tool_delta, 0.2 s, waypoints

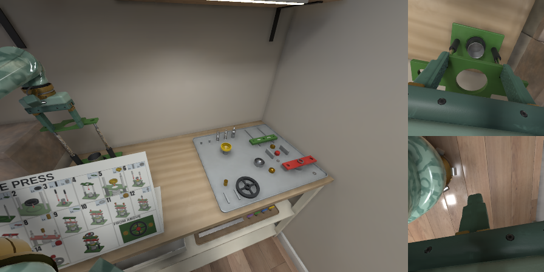R 304 951 -95, 11 98 17, 91 -17 37, 0. L -518 291 432, 0 100 -1, -95 0 -31, 79. Base. Head 20 38. Camera 1417, 0 61 79, 100 0 0

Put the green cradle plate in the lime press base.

R500500500 L468512499500499500490 B500500500
